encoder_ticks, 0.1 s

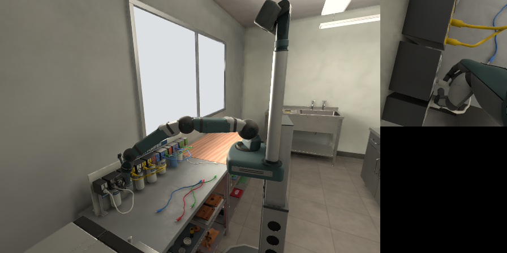R joints -24 77 46 37 150, 767 318 173, 58 59 -56, -24 -54 -81, 10, tips 17 29 108, 18 64 108, 7 43 70. Torso joints 794. Base. Camera -5 1002 768, 37 -90 -25, -93 -37 -4
1775,2922,2567,2468,3757,10,17,29,108,18,64,108,7,43,70,794,0,0,2048

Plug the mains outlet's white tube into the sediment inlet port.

1774,2919,2578,2456,3749,10,18,28,107,18,65,108,6,44,76,794,0,0,2048
